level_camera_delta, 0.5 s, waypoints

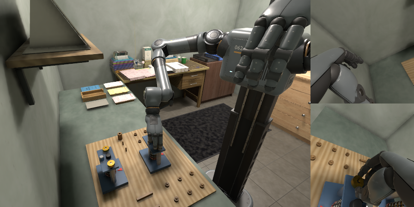R 16 525 581, 1 100 0, 6 0 -100, 17, tips 17 33 122, 26 72 125, 6 61 122, -13 42 57. L 192 90 293, 0 100 1, 76 -1 65, 96, tips 17 13 122, 29 -106 123, 6 -107 125, -18 -107 121. Base. Camera 674, 1 48 88, 100 -1 0

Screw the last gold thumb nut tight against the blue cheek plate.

R501499508500609501484t500504498i499484497m500497500r500500500 L500499503500500500500 B500500499
